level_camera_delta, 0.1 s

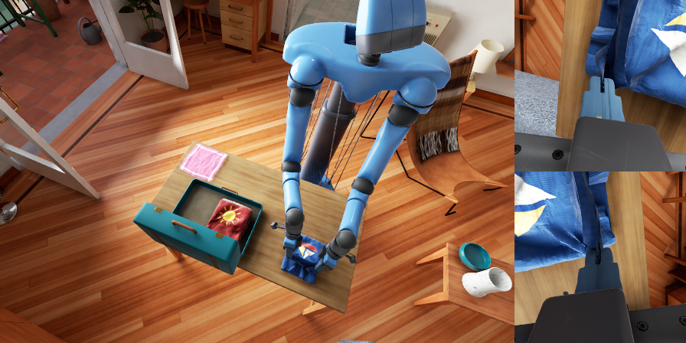R 196 1215 318, 1 91 -41, -35 -39 -85, 3. L 324 1214 257, -30 91 -29, 36 39 85, 2. Base. Camera 1310, 4 85 53, 100 -4 0

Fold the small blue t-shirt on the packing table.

R496520491505500497497 L496520491505500498499 B500500500
